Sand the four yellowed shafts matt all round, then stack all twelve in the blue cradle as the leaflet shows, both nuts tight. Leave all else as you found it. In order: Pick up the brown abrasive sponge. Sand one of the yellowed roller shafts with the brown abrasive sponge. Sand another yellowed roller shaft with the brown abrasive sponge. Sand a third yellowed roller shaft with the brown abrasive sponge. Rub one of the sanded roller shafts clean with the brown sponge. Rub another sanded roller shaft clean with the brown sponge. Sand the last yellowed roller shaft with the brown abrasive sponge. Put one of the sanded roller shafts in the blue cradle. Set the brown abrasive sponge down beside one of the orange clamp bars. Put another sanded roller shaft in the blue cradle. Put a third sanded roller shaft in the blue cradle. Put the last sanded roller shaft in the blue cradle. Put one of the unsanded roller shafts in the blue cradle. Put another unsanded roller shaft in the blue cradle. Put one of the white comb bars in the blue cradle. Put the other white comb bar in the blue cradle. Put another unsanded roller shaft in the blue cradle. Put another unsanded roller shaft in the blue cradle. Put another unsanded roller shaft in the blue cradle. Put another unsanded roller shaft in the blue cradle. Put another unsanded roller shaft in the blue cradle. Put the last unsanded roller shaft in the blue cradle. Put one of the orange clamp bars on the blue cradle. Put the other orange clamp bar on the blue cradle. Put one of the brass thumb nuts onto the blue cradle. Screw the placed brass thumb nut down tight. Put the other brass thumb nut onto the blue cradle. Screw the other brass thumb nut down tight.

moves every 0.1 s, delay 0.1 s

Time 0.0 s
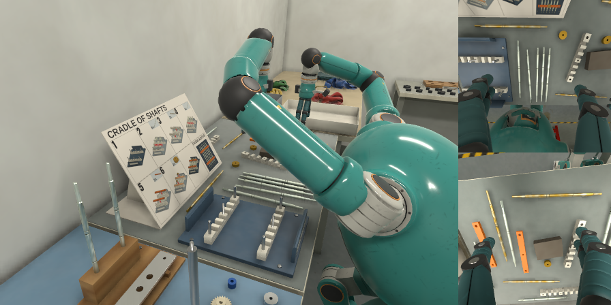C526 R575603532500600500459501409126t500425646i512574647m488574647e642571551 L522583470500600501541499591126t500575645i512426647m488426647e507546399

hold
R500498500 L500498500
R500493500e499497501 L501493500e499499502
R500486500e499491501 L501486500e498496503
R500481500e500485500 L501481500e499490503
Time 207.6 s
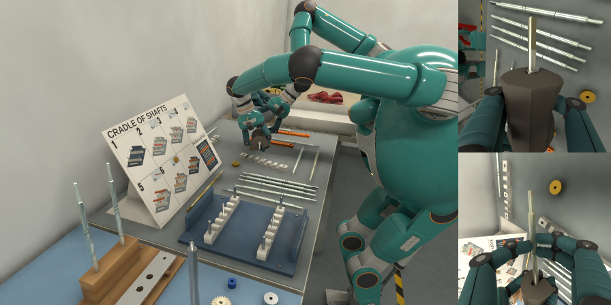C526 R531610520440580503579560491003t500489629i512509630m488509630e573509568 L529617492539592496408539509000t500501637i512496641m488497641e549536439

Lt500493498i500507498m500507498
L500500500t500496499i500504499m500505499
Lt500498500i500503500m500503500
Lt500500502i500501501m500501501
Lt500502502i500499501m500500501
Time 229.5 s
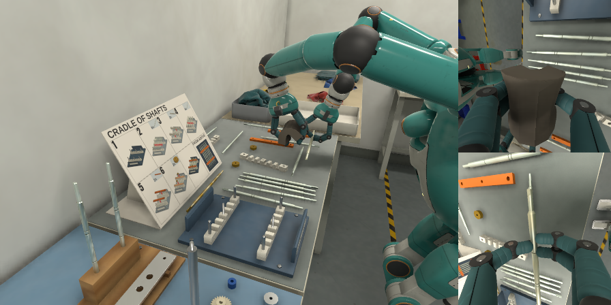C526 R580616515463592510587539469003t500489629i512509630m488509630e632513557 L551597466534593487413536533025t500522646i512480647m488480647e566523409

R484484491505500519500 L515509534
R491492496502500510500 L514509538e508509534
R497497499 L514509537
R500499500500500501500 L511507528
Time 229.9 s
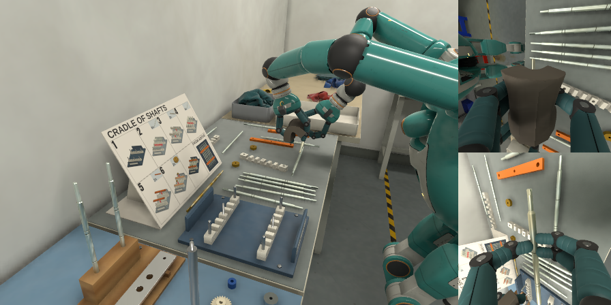C526 R573610512442580515575560472003t500489629i512509630m488509630e630514556 L558601483537592485414540532025t500522646i512480647m488480647e569529427

L507505517
L503502508
R500500500
hold
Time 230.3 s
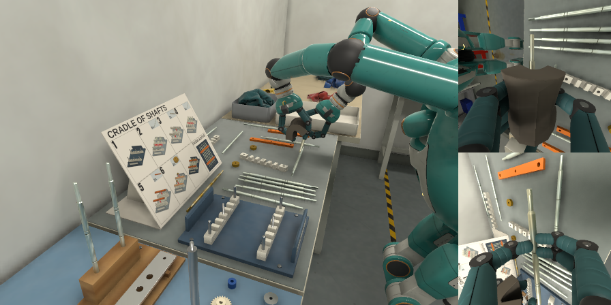C526 R574610512442580515575560472003t500489629i512509630m488509630e630514556 L560602488537592486414539532025t500522646i512480647m488480647e570531431

hold
hold
R500499500501502500500 L503504499
R501499499502504499500 L507508497
R501499499501504499500 L510513495
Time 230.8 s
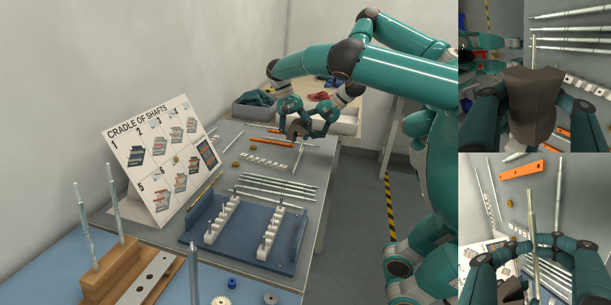C526 R574610512443580518574560471003t500489629i512509630m488509630e629514554 L561603487537592486414539533025t500522646i512480647m488480647e570531430

L511516495
L511520496
L509520497t500495499i500504499m500503499
Rt500516488i500486491m500483488 L507516497t500485495i500511496m500511496
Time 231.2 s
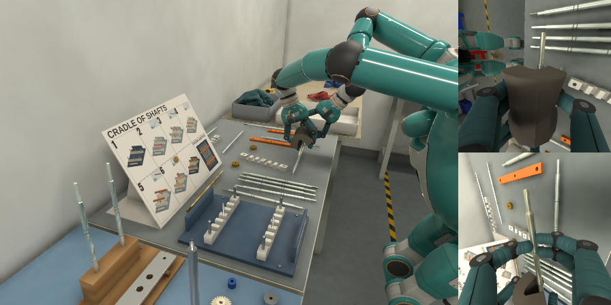C526 R574610512443580519574560470003t500489629i512508630m488510631e628514554 L566611486537592486414539532025t500522646i512480647m488481647e568533428

L505511498t500474489i500520492m500520492
L503507499t500468483i500525489m500525489
L502504500i500521491m500520491
L502502500t500486493i500514495m500513495
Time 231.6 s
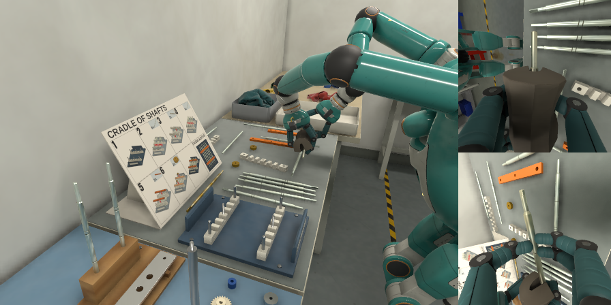C526 R574610512443580519574560470003t500489629i512508630m488511631e628514554 L567615485537592486414539532000t500501637i512496641m488496641e568534427

L502502500t500491496i500509497m500509497
L501502500t500493498i500507498m500507498
Lt500494499i500505499m500505499
Lt500497500i500503500m500503500
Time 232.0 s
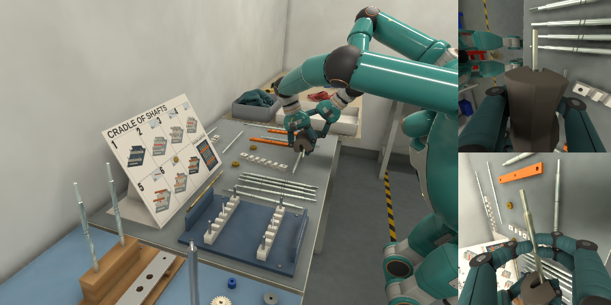C526 R574610512443580519574560470003t500489629i512508630m488511631e628514554 L567615485537592486414539532000t500503640i512496643m488496643e568534427

Lt500499501i500501500m500501500
Lt500501502i500500501m500500501
Lt500503502i500499501m500499501
Lt500504503i500498502m500498502
Lt500503502m500498501e503493504
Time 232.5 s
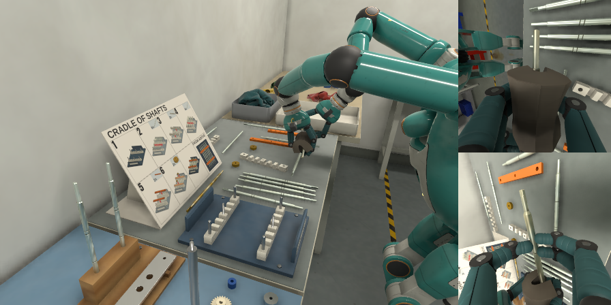C526 R574610512443580519574560470003t500489629i512508630m488511631e628514554 L567615485537592486414539532000t500508643i512492645m488493645e568534427

Rt500516489i500487492m500482487 Li500499501e507486508
L501501499e508485509
Lt500499500e508486509
R500500500500500502500 L499501496500500499500t500499500i500501500m500501500e505491506
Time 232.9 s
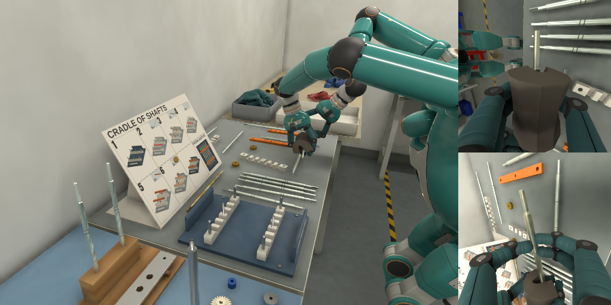C526 R574610512443580519574560470003t500489629i512508630m488511631e628514554 L567616485537592486414539533005t500512645i512490647m488490646e571529431

R500500500502500505500 L496499488498500495500t500499500i500501500m500501500e499500498
R500500500503501508500 L493498479497500492500e494506490
R500502500503501509500 L491501471496500490500m500501500
R500500500503501510500 L490499471497500491500t500498499
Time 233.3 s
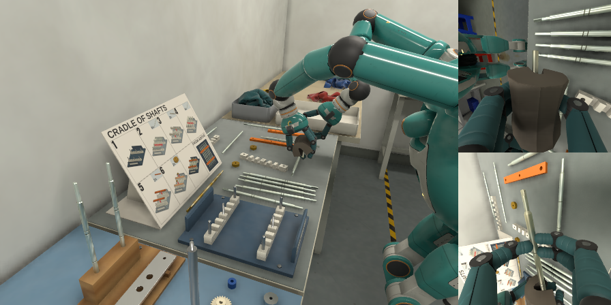C526 R574610512437574522569567472003t500489629i512508630m488510630e627516553 L566615479544588483418547531007t500514646i512489647m488490646e570529430

R501501500503501510500 L491500473496500491500m500501500
R501500500503500508500 L495499485497500492500
L504499509
R500500500500500500500 L512500531499500500500
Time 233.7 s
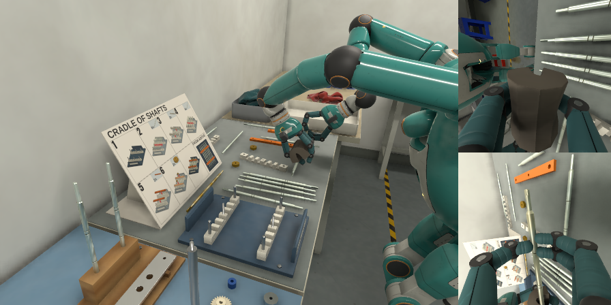C526 R574610512428565525560576475003t500489629i512508630m488510630e623521552 L564615471555581480424559529008t500514646i512489647m488489647e567535427

R500499500499500499500 L518500545500500502500
R500499500499500498500 L519500548501500502500
L517500543501500502500i500502499
R500500499499500498500 L511501527501500502500
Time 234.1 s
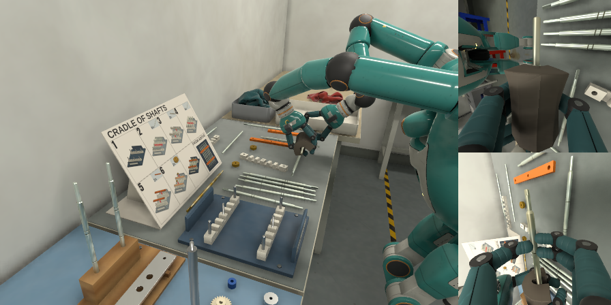C526 R574610512429566524562575475003t500489629i512508630m488510630e624520552 L571615490553583480423556529009t500515646i512488647m488489647e574541441

R500500499498501497500 L499501497501500503500
R499499499498501496500 L488500471502500505500e487474473
R499499500498500495500 L482500456502500506500e484468462
R500499501498500495500 L481500453502500505500e485473459
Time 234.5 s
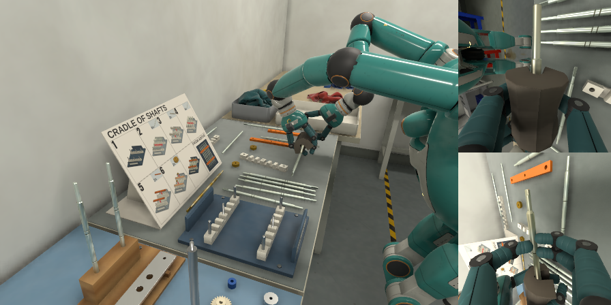C526 R574610512433571523566570473003t500489629i512508630m488509630e625518553 L567615482547586482419551530009t500515646i512489647m488489647e571533433

R500500501498500495500 L483501457502500505500e488479462
R500499501497500494500 L488500474502500505500
R500499500497501493500 L500499504503500506500
R500500500497501492500 L510501529503501508500
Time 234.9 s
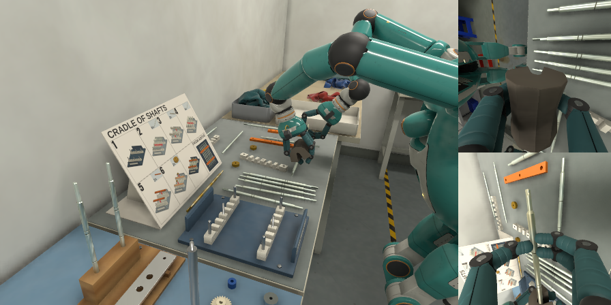C526 R574610512439577521571564471003t500489629i512508630m488509630e627516554 L562615471542590485416544532009t500515646i512489647m488489647e568527422

R500499500496500492500 L516500544503501509500
R499499501496500493500 L517500548503500508500
R499499500497500493500 L516500544503500508500
R499499499497500492500e502493496 L510501527503500508500
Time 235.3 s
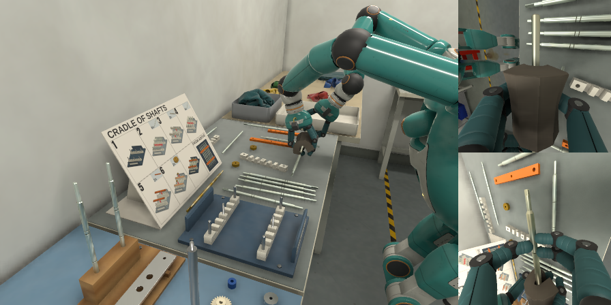C526 R574610512450585517578553468003t500489629i512508630m488510630e629512554 L569616491529595489411531534009t500515646i512488647m488489647e574525435

R499499499496500492500 L498500497503500508500
R498499499496500492500 L488500471504500508500e497474477
R499499500497500492500 L482501456503500508500e494473466
R499499501497501492500 L481500453503500508500e493476460
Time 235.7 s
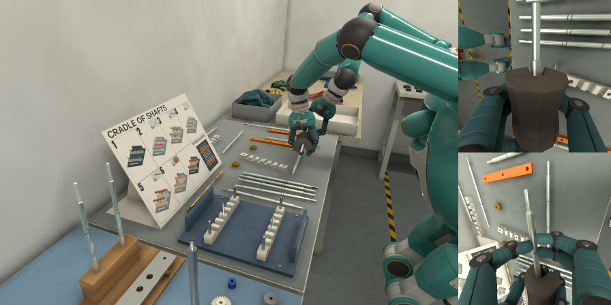C526 R574610512461591512585541466003t500489629i512508630m488510630e630510553 L565616483517598493408518535009t500515646i512488647m488489647e574517428

R499499502497501492500 L482499458503500508500e495479462
R500501501496501492500e499499497 L489501473503500508500e499484477
R499499501496500492500 L500500504503500509500
R499499501497500492500 L510500530503500509500
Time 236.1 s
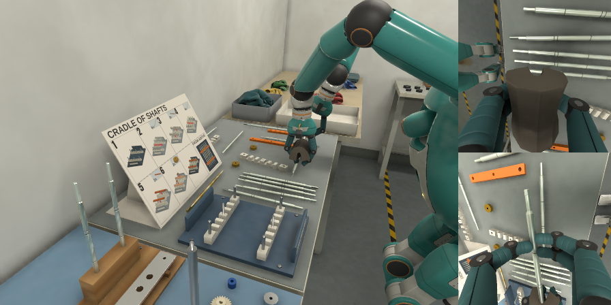C526 R574610512471595509588530464003t500489629i512508630m488510630e630510553 L560616471506600498407507536009t500515646i512488647m488489647e573511418

R500500501496501492500 L516500544503500508500
R500499500496501492500 L516499547503500508500
R499499500497500492500 L515500543503500509500
R499499499497500493500 L513500534503500507500
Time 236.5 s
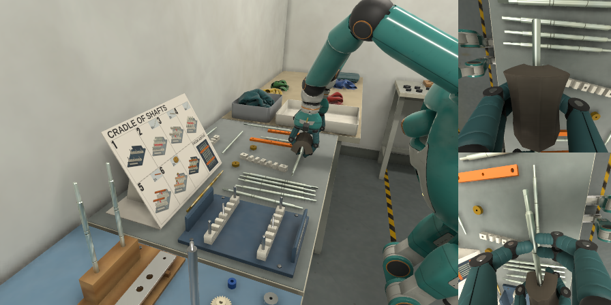C526 R574610512485599504592516464003t500489629i512508630m488510630e629512554 L566616492492600502407492536009t500515646i512488647m488489647e582509435

L507500518502500504500
L502499506
Rt500516490i500486491m500482486 L501499501
hold
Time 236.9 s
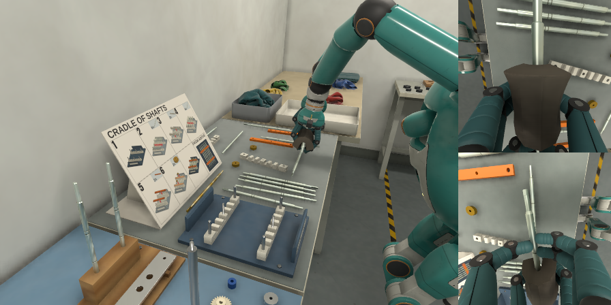C526 R575610512488599502592512463003t500489629i512508630m488510630e629513554 L567616496489599504407488535009t500515646i512488647m488489647e585509439

R499499500499501499500 L499500495501500501500
R498499500498501496500 L492499481502500504500e496492487
R498500500498501493500 L486499466502500507500e493486475
R499501501497501492500 L481500455503500509500e489487467
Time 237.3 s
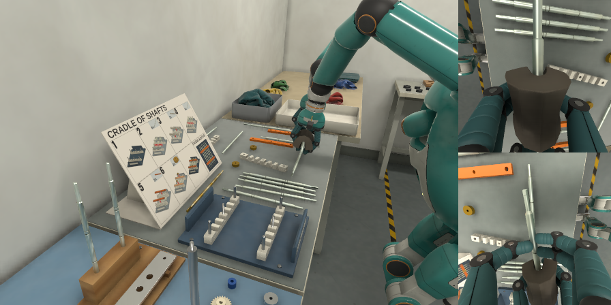C526 R574610512494600500593505463003t500489629i512508630m488510630e628515554 L564616489483598506408482535009t500515646i512488647m488489647e583505434

R499500501497501492500 L480500453503500509500e487489462
R500500502497501492500 L483499457503500508500e489492464
R500500501497501492500 L490500473503500508500e491499475
R500500501497501492500e494507497 L501500504503500508500e494506495
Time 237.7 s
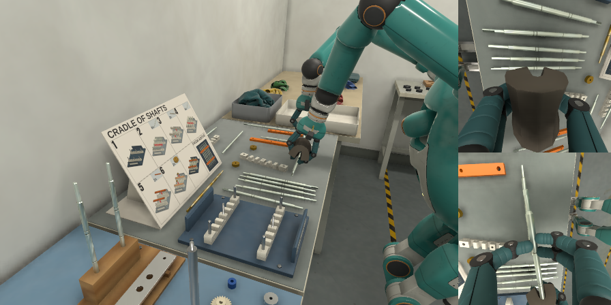C526 R574610512506600495593492463003t500489629i512508630m488510630e626519554 L557616472471595511411469534009t500515646i512488647m488489647e579502419

R499499501496500492500 L509499531503500509500e496512513
R499500501496500492500 L515499545503500509500e502515529
R499500500497501492500 L517500548503500509500e511512539
R499500499497501492500 L516500544503500508500e516507538
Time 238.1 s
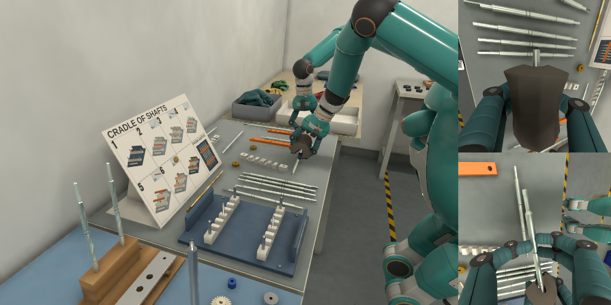C526 R575610512519598491591479464003t500489629i512508630m488510631e623522552 L562616488459590515416456532009t500515646i512488647m488489647e580508430

R499499500496501492500 L511498528504500508500
R499499500496501493500 L499498498504500509500
R499500499497501493500 L489500472503500509500
R499500499497501492500 L482499457503500508500e481500467
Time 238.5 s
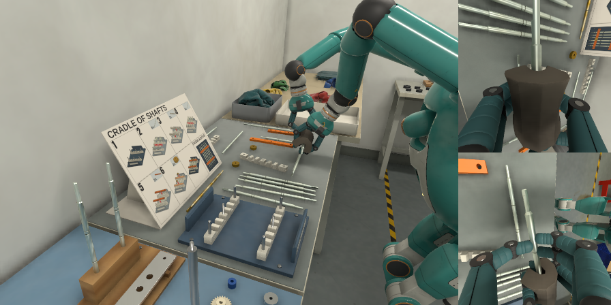C526 R575610512530594486588467465003t500489629i512508630m488510631e620527551 L562615490448583519422445530009t500515646i512488647m488489647e582508433

R499500500497501492500 L481499453503500508500e474507457
R499500501497500492500 L483500457503500508500e473514455
R500501501497500492500 L489500474503500508500
R500499501497501493500 L500498504503500508500e489519495
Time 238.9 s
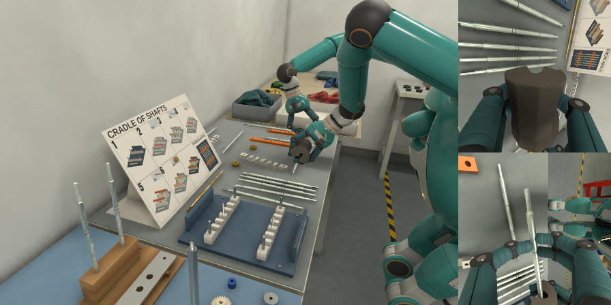C526 R575610512542589482583455467003t500489629i512508630m488510631e616532548 L555614473439576523429435527009t500515646i512488647m488489647e572512417

R501500500497501493500 L510499530502500508500e498519523
R500500500497500493500 L516500544502500507500e508516541
R499499500497500494500 L518498548503500508500e516513548
R500502500497500493500 L517500542503500507500e517513543
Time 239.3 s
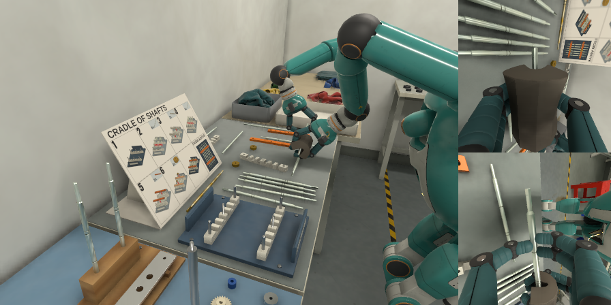C526 R575610512551583479577445468003t500489629i512508630m488509631e613536544 L560614489431568526437426524009t500515646i512488647m488489647e574519431

R499499499497500495500 L511499528502500505500
R499498499499501499500m500482485 L500499501
R500499499501501502500 L491501476499501498500
R500499500501500504500 L486501461498501496500e485490465
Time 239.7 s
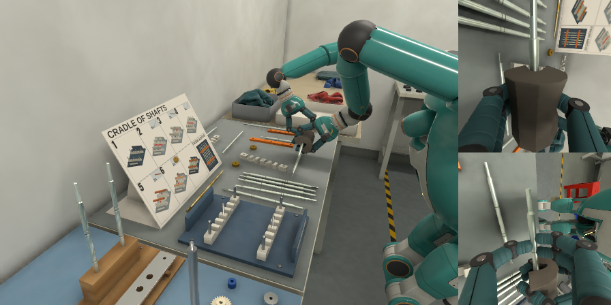C526 R575610511553581477575442469003t500489629i512508630m488509631e612538543 L561613492429565527439424523009t500515646i512488647m488489647e575521434

R500499501501500504500 L484501456498500496500e486488461
R500499501501500504500 L483500454499500496500e488488457
R500500501501500504500 L482500453499500496500e486494448
R500499500501500504500 L483500454499500496500e485503440
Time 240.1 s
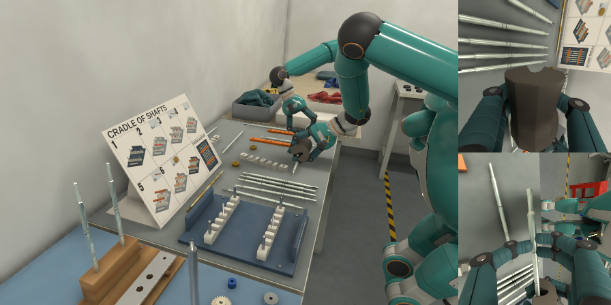C526 R575610512549585479578447468003t500489630i512508630m488509630e614536545 L555613475433569526435428525009t500515646i512488647m488489647e571517420

R500500500501501504500 L485502457498499496500e487511440
R499498500501501505500 L487500464498499496500e494507448
R500500500501500504500 L490500474499500497500e498506459
L495500487
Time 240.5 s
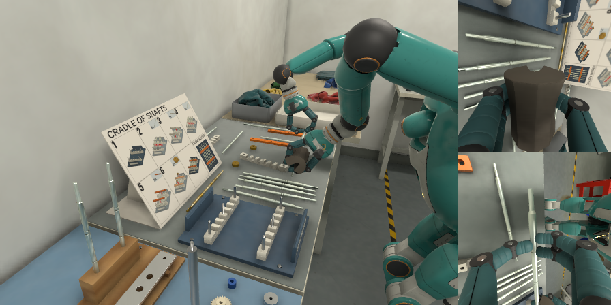C526 R575610512543588481582453467003t500489630i512508630m488509630e616533547 L548614456437574524431433526009t500514646i512488647m488489647e566520391

hold
R500500500
hold
hold
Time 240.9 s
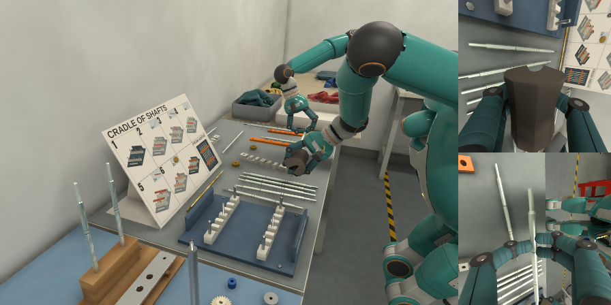C526 R575610512543588481582453467003t500489630i512508630m488509630e616533548 L548614455437574524431433526009t500514646i512488647m488489647e566520390

R505504502501500503500 L494495497499500498500
R510511506503499507500e511489512 L487488492497500495500t500502500i500497500m500496500e506491478
R519521512506499514500 L477478485496500491500t500513501i500485501m500485501
R527529516508499519500 L469470480495500487500t500522500i500476500m500476500
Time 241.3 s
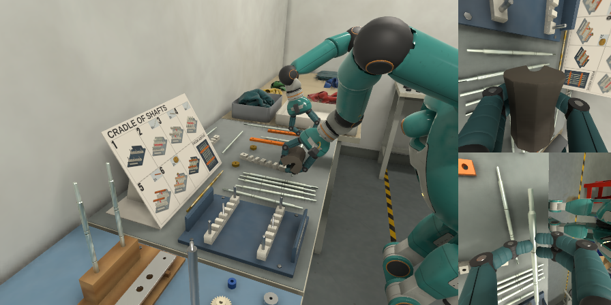C526 R579615514533593486587464465003t500489630i512508630m488509630e621528553 L542609452443579521426439528017t500519646i512484647m488484647e569516382

R531532517509498521500 L464464478494500485500t500521499i500478499m500477499e517485463
R529532516508498521500 L463462478494500484500t500516498i500482498m500482498e512495471
R522524511506498516500 L463464476494500484500t500510498i500489498m500488498e509494484
R515515506504498510500 L466465479495501485500i500494499
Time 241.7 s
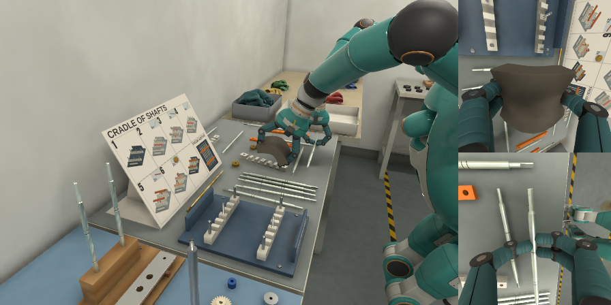C526 R589628521507600497593493464003t500489630i512508630m488509630e630524561 L529596443460590515415457532064t500542645i512460646m488461647e574512371

R507507503502499505500 L475474485496501488500t500496500i500503500m500503500
L484484490497501492500t500482499i500515500m500515500
L493493496t500469495i500525497m500526497
Lt500463490i500530494m500530494
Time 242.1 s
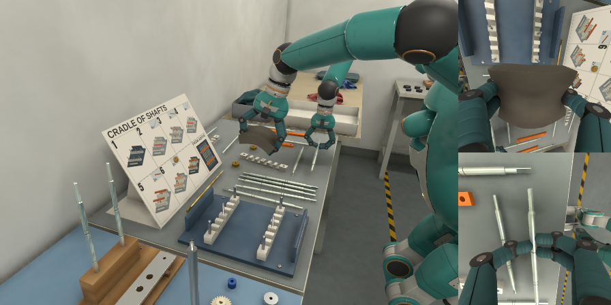C526 R592630522500600500594500465003t500489630i512508630m488509630e632522562 L519586437474596511410472534051t500534644i512465646m488466646e575511370

L500500500t500472492i500524495m500523495
R501500500 Lt500486497i500515498m500514498
Lt500498502i500506501m500505501
Lt500505505i500500503m500500503
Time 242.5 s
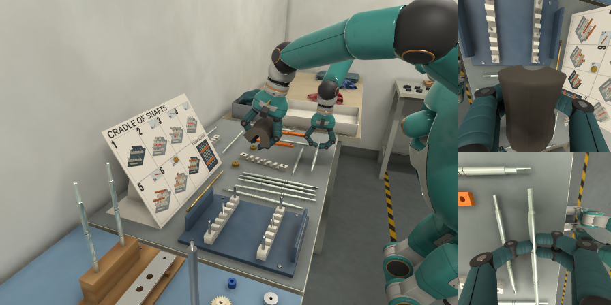C526 R592630522500600500594500465003t500489630i512508630m488509630e632522562 L519586437474596510410472534008t500511639i512486643m488486643e575511371

Lt500505504
Lt500504503i500499502m500499502
hold
Lt500501501i500500501m500500501
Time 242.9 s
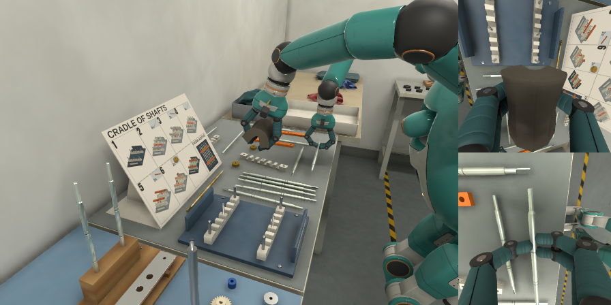C526 R592630522500600500594500465003t500489630i512508630m488509630e632522562 L519586437474596510410472534019t500518644i512482646m488483646e575511371

hold
R500501500
R500505500 Lt500499500m500501500
R499511500 Lt500499500i500501500
R499518501 Lm500501500
R500522501 Lt500499500
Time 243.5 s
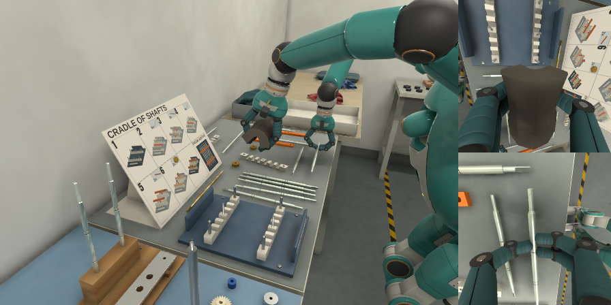C526 R592633522500600500594500465003t500489630i512508630m488509630e631524562 L519586437474596510410472534022t500521645i512481647m488482647e575511371

R500519501e495516501
R500513500e498514503
R500508500e499510502
R500505500
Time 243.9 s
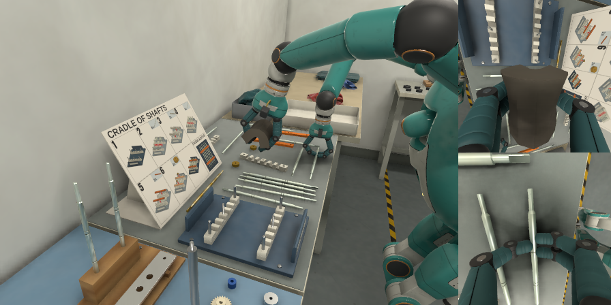C526 R592641523500600500594500465003t500489630i512508631m488509630e628531563 L519586437474596510410472534023t500521646i512481647m488481647e575511371

hold
R500502500
hold
hold
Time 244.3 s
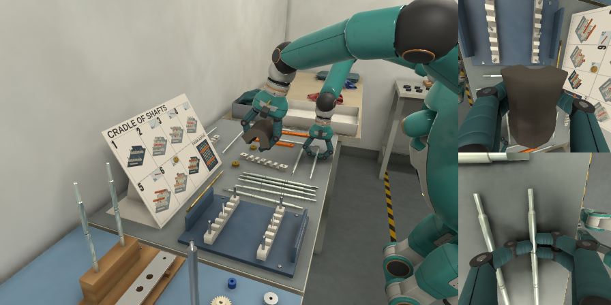C526 R591642523500600500594500465003t500489629i512508630m488509629e629531563 L519586437474596510410472534023t500521646i512480647m488481647e575511371

Rt500512493i500490494m500488492
Rt500504498i500497499m500496498
Rt500499500i500501500m500501500
R500503500t500497500i500502500m500502500
Rt500496500i500503500m500504500
Rt500496500i500505500m500505500
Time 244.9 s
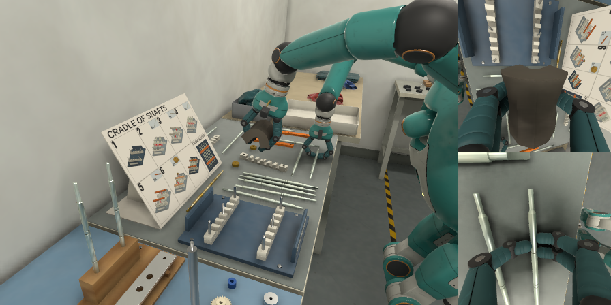C526 R591642523500600500594500465007t500486629i512510630m488511630e628532563 L519586437474596510410472534023t500521646i512480647m488481647e575511371

Rt500494501i500508501m500507501
Rt500494501i500509501m500505501
Rt500494501i500509501
Rt500495501m500503501
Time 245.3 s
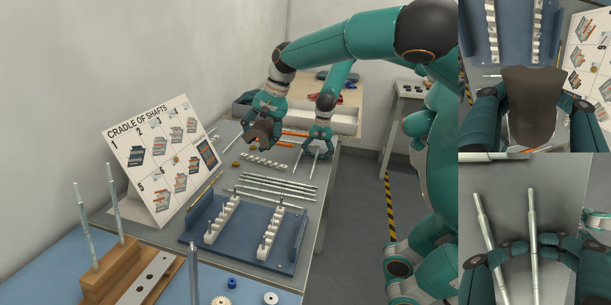C526 R591642523500600500594500465018t500481629i512517630m488516630e628532563 L519586437474596510410472534023t500521646i512480647m488481647e575511371

Ri500505501
hold
Ri500502501
Rt500502500m500500501
Rt500506499i500498500m500498500
R501500500t500509497i500495498m500496498 L499499499
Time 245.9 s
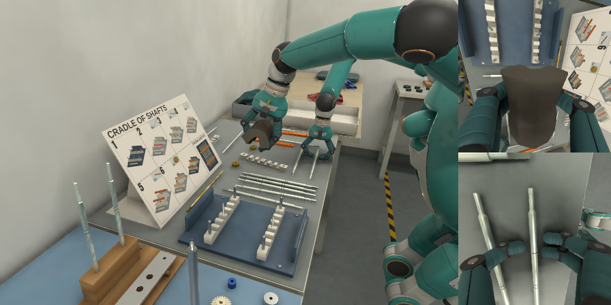C526 R591642523500600500594500465022t500479629i512520630m488517630e628532563 L519586437474596510410472534023t500521646i512480647m488481647e575511371

R501496500t500508497i500494498m500495498 L496493495500499501500
R499490500500501500500t500498501i500499501m500502501 L492484489500499502500
R495482499499503499500m500504502 L487471481500500505500
R487476497497508497500t500490502i500506502m500509502 L482461474500500507500
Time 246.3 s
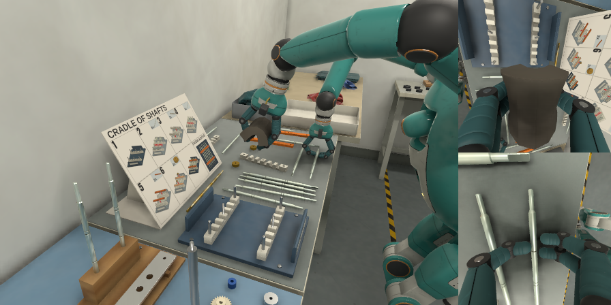C526 R591639523500600499593500464013t500485628i512516629m488514629e630529563 L517581433472595510411470534023t500521646i512480647m488481647e577510367

R472474495493517493500t500485502i500514501m500515501 L478455470499500508500
R459475492491524490500t500483505i500521509m500521509 L477453468499500508500
R454477491490527488500t500481513i500524516m500524516e479512483 L476453468500499508500e513493486
R457478491491526487500t500483515e477514479 L477454469500499508500e512493489
